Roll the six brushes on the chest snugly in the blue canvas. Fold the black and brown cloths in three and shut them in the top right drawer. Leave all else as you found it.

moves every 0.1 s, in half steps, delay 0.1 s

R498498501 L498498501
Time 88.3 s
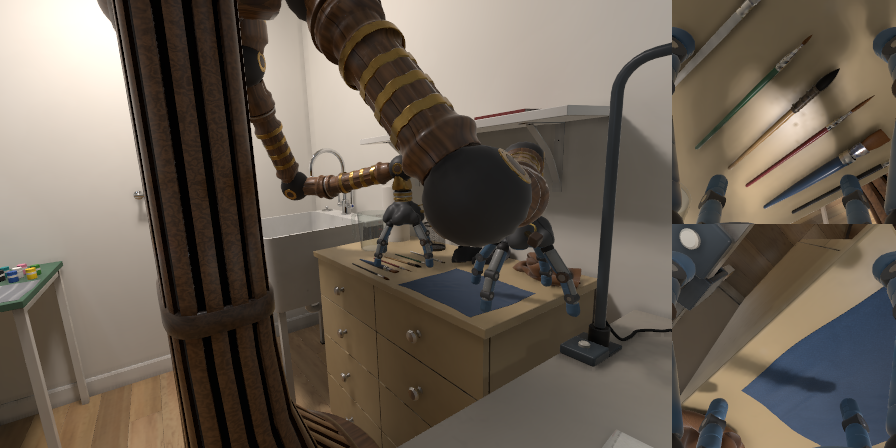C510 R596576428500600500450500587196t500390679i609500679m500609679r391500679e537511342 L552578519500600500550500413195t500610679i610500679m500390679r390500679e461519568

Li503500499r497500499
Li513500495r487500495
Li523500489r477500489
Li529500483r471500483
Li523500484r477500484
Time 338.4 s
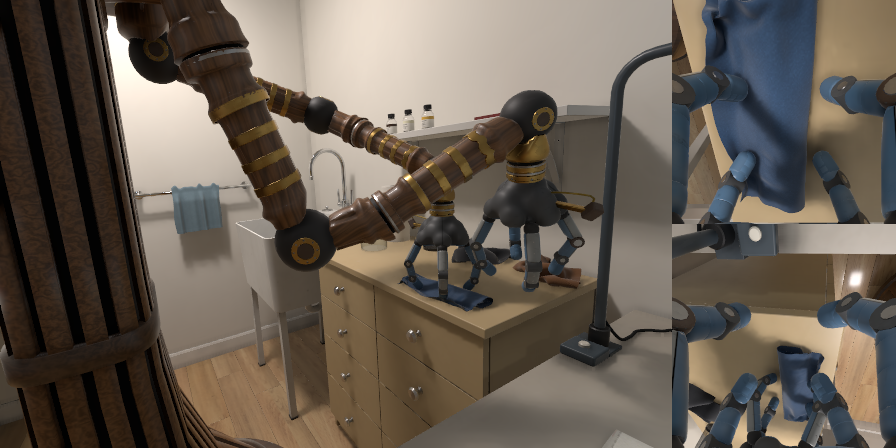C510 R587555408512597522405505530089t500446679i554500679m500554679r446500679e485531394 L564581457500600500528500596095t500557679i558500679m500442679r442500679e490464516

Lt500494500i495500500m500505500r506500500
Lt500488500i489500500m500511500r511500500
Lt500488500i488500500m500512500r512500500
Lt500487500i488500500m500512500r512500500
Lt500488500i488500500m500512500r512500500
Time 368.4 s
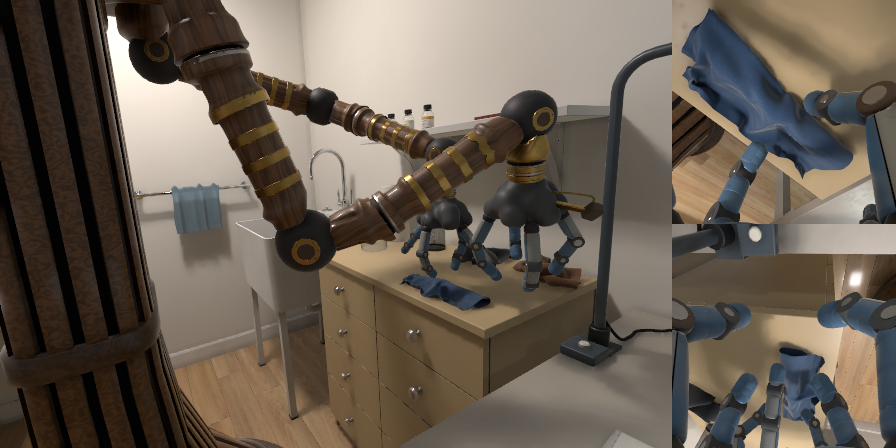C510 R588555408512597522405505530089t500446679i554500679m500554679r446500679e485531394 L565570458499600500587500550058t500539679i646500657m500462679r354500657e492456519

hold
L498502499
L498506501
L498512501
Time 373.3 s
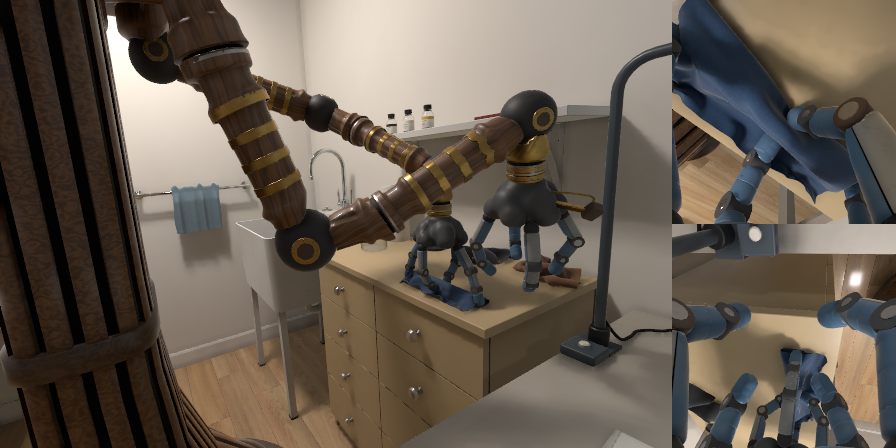C510 R587555408512597522405505530089t500446679i554500679m500554679r446500679e485531394 L562581456499600500586500550014t500518677i616500677m500485676r384500677e491462516

hold
hold
hold
hold
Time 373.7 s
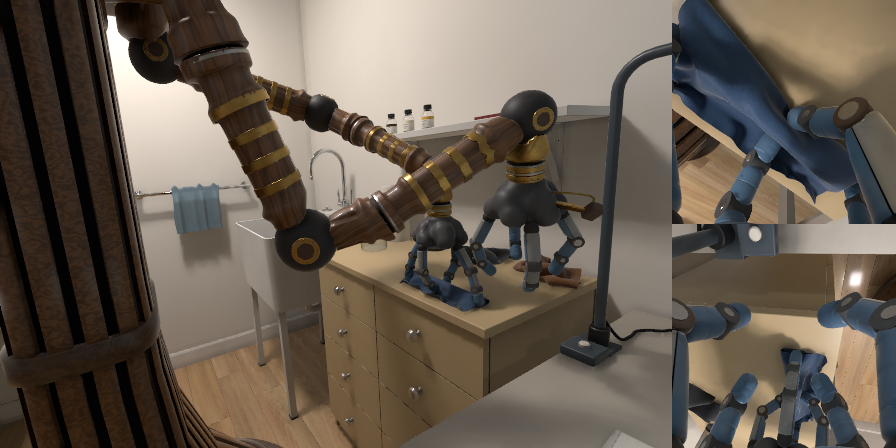C510 R587555408512597522405505530089t500446679i554500679m500554679r446500679e485531394 L562581456499600500586500550014t500518677i616500677m500485676r384500677e491462516

hold
hold
hold
hold
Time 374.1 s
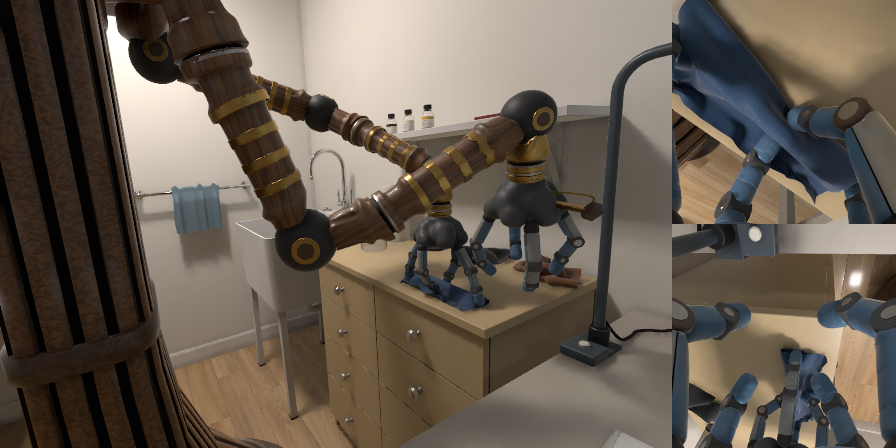C510 R587555408512597522405505530089t500446679i554500679m500554679r446500679e485531394 L562581456499600500586500550014t500518677i616500677m500485676r384500677e491462516

hold
hold
hold
hold
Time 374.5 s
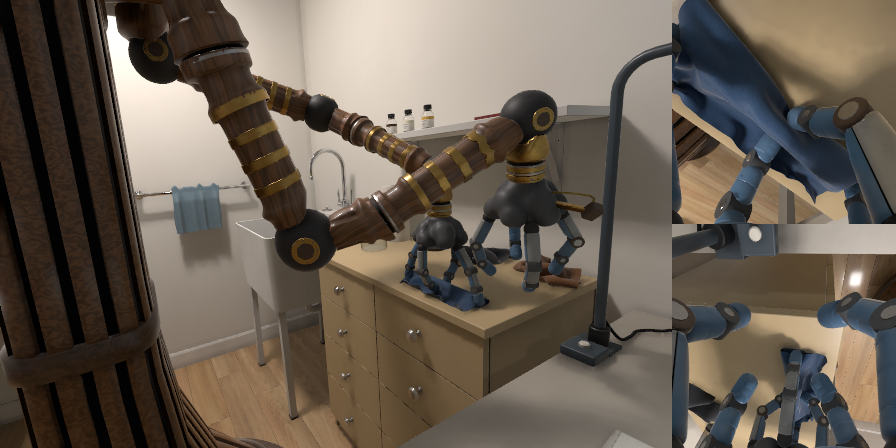C510 R587555408512597522405505530089t500446679i554500679m500554679r446500679e485531394 L562581456499600500586500550014t500518677i616500677m500485676r384500677e491462516

hold
hold
hold
hold
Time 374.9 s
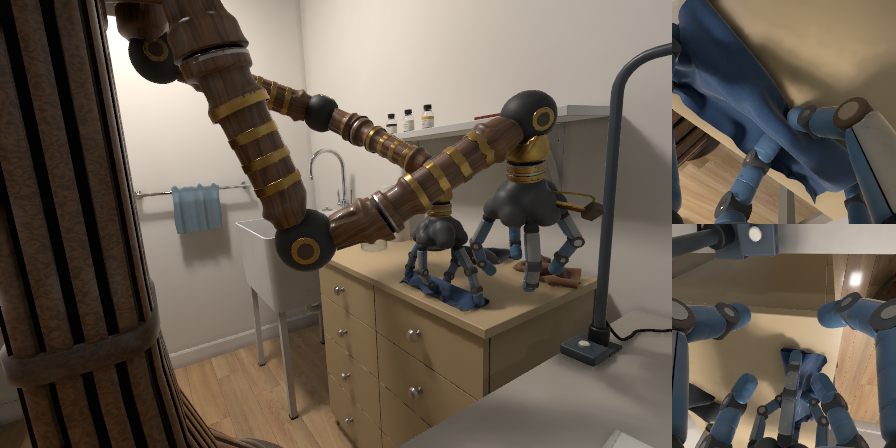C510 R587555408512597522405505530089t500446679i554500679m500554679r446500679e485531394 L562581456499600500586500550014t500518677i616500677m500485676r384500677e491462516

hold
hold
hold
hold
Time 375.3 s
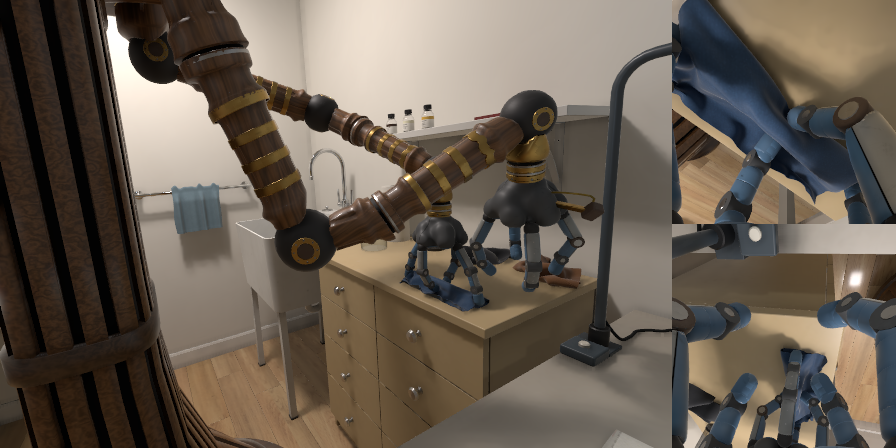C510 R587555408512597522405505530089t500446679i554500679m500554679r446500679e485531394 L562581456499600500586500550014t500518677i616500677m500485676r384500677e491462516

hold
hold
hold
hold
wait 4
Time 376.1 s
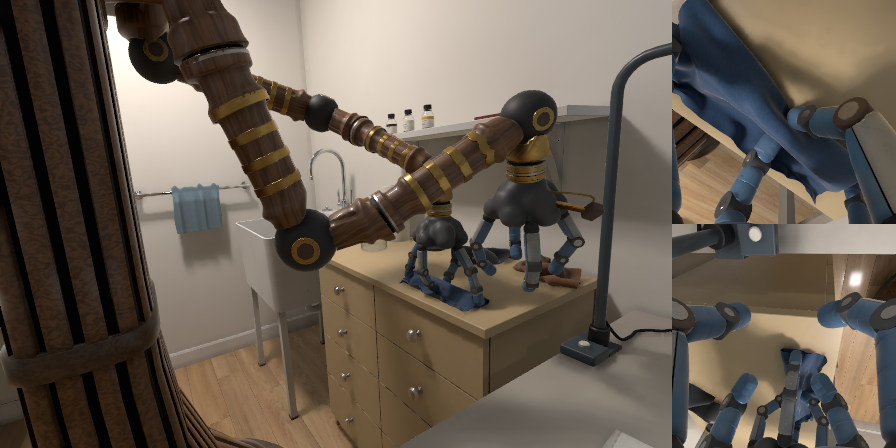C510 R587555408512597522405505530089t500446679i554500679m500554679r446500679e485531394 L562581456499600500586500550014t500518677i616500677m500485676r384500677e491462516

hold
hold
hold
hold
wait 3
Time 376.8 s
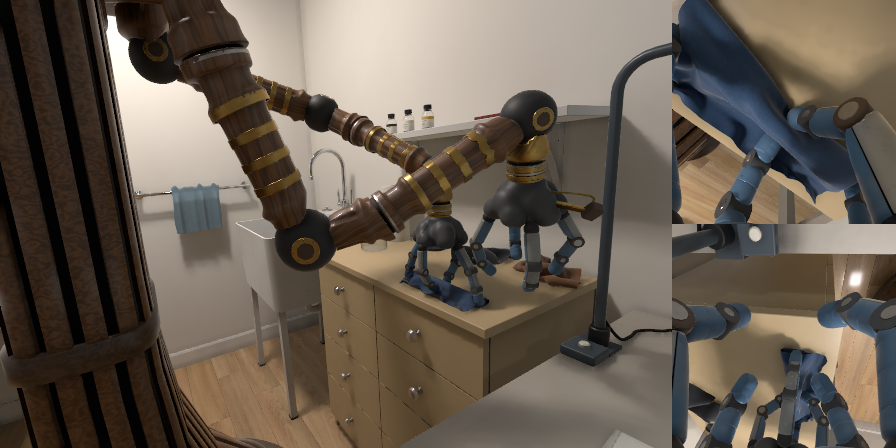C510 R587555408512597522405505530089t500446679i554500679m500554679r446500679e485531394 L562581456499600500587500550014t500518677i616500677m500485676r384500677e491462516

hold
hold
hold
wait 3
Li502500499r498500499
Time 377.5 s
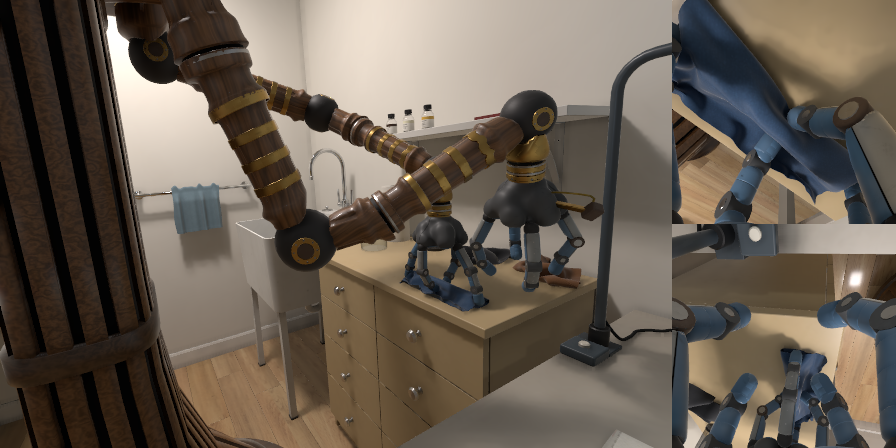C510 R587555408512597522405505530089t500446679i554500679m500554679r446500679e485531394 L562581456499600500586500550014t500518677i616500677m500485676r384500677e491462516

Lr496500498
Li503500498
Lr496500498
Li503500498r497500498
Li504500498r497500498
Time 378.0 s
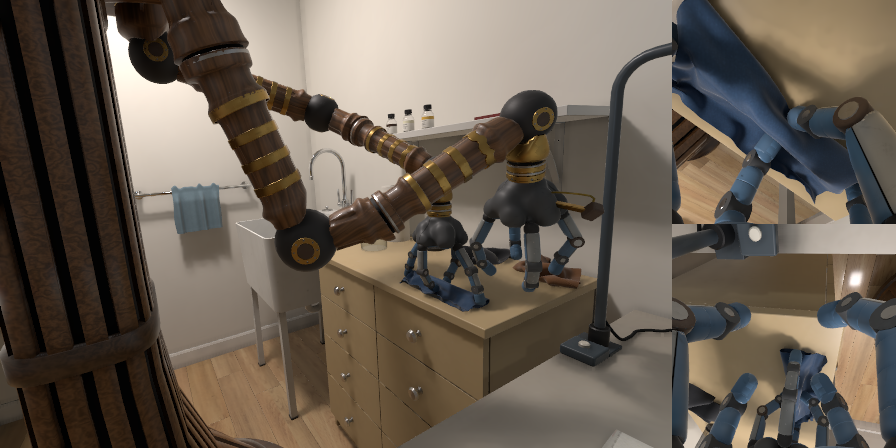C510 R587555408512597522405505530089t500446679i554500679m500554679r446500679e485531394 L562581456499600500586500550014t500518677i619500675m500485676r380500675e491462516

Li504500498r497500498
Li504500498r496500498
Li503500498r496500498
Li503500498r496500498
Li503500498r497500498
Li503500498
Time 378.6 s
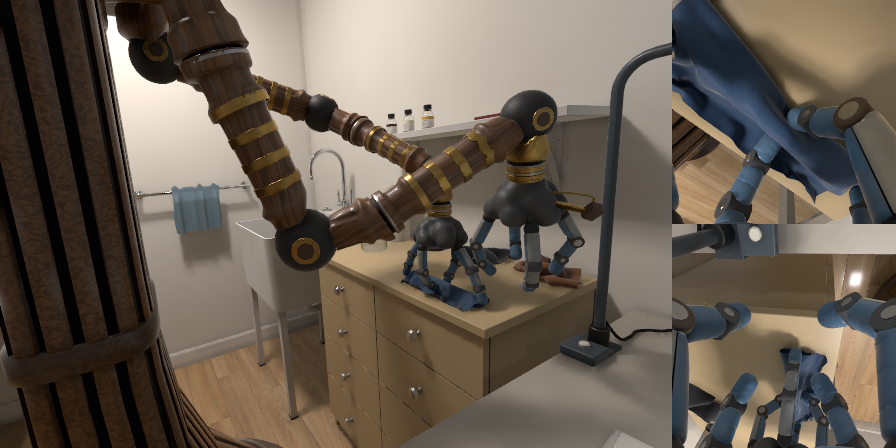C510 R587555408512597522405505530089t500446679i554500679m500554679r446500679e485531394 L562581456499600500586500550014t500518677i625500672m500485676r374500671e491462516

Li503500498r498500498
Li503500498r497500498
Li503500498r497500498
Li503500498r496500497
Li503500498
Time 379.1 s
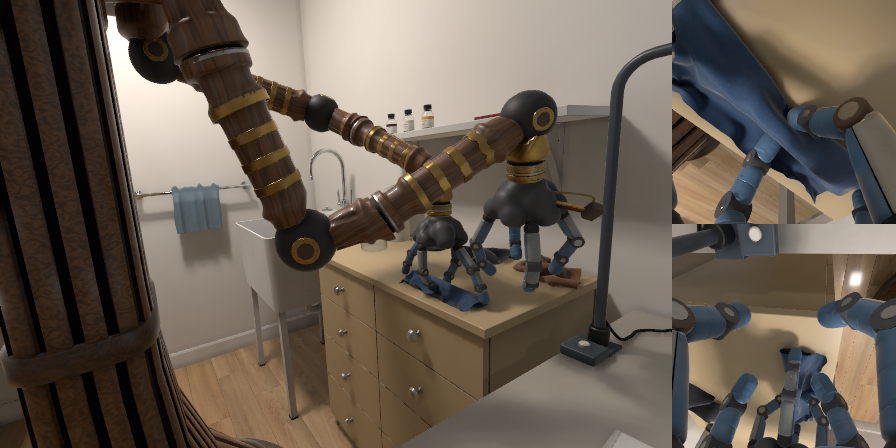C510 R587555408512597522405505530089t500446679i554500679m500554679r446500679e485531394 L562581456499600500586500550014t500518677i630500668m500485676r369500668e491462516

Li503500498r496500498
Li503500498r496500497
Li503500498r496500497
Li503500498r498500498
Li503500498r497500497
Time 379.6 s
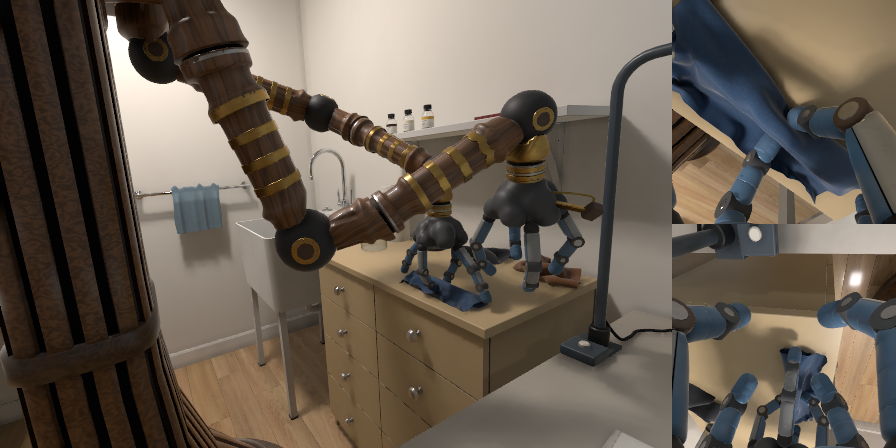C510 R587555408512597522405505530089t500446679i554500679m500554679r446500679e485531394 L562581456499600500586500550014t500518677i633500666m500485676r365500665e491462516

Lr497500497
Li502500498r496500497
Li502500498
Li502500498
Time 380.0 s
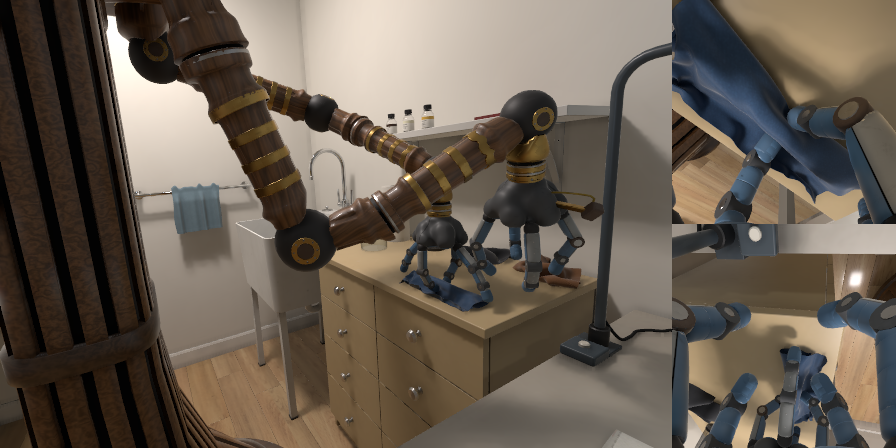C510 R587555408512597522405505530089t500446679i554500679m500554679r446500679e485531394 L562581456499600500586500550014t500518677i636500663m500485676r360500661e491462516

Li503500497
Li503500497
Li503500498
hold
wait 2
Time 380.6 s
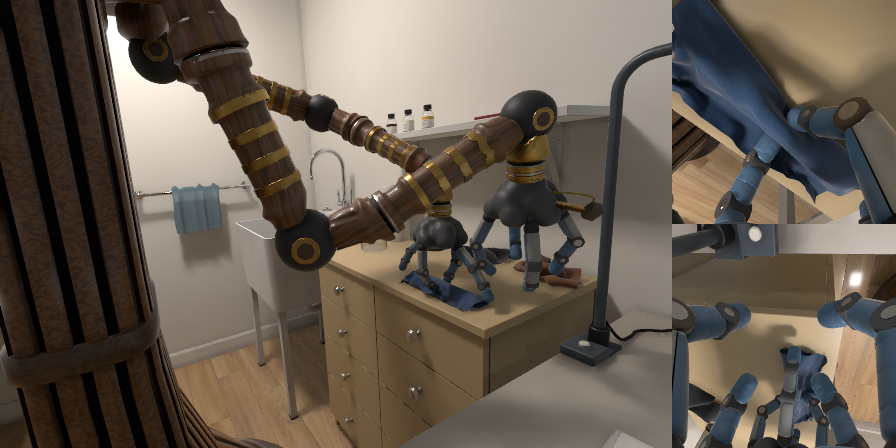C510 R587555408512597522405505530089t500446679i554500679m500554679r446500679e485531394 L561581456499600500586500550014t500518677i640500661m500485676r360500661e491462516

hold
hold
hold
hold
hold
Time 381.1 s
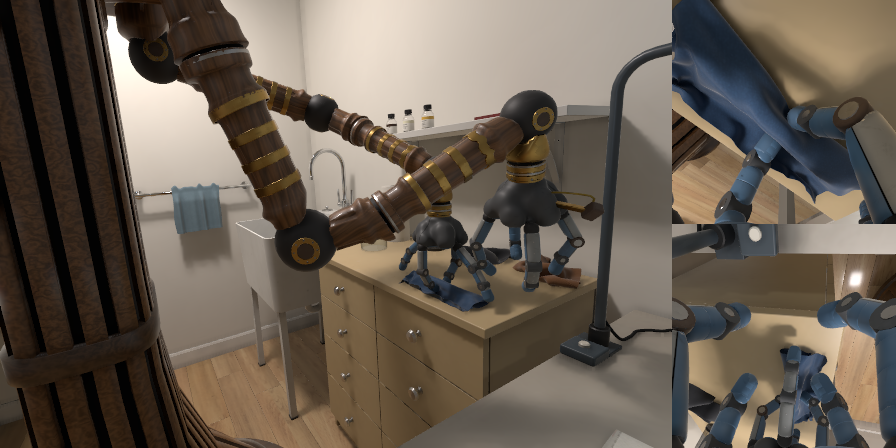C510 R587555408512597522405505530089t500446679i554500679m500554679r446500679e485531394 L562581456499600500586500550014t500518677i640500661m500485676r360500661e491462516

hold
L498498501
L498496501
L498494501
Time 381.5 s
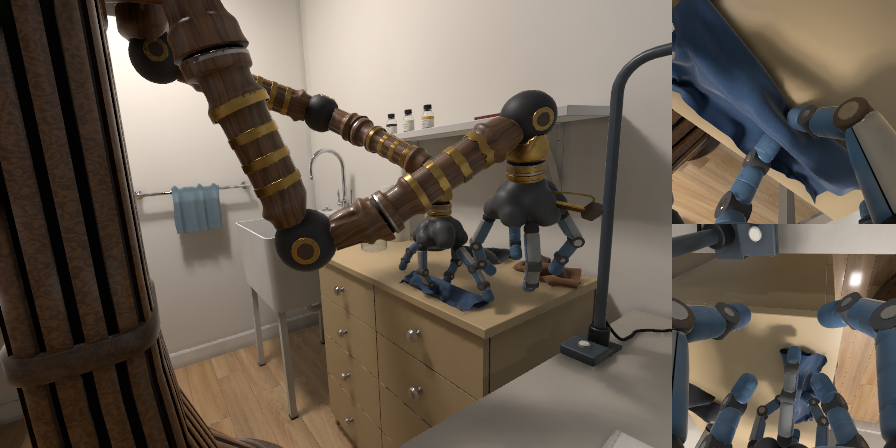C510 R588555408512597522405505530089t500446679i554500679m500554679r446500679e485531394 L562581456499600500587500550014t500518677i640500661m500485676r360500661e491462516

L499492502
L499490502
L499490502
L499490502
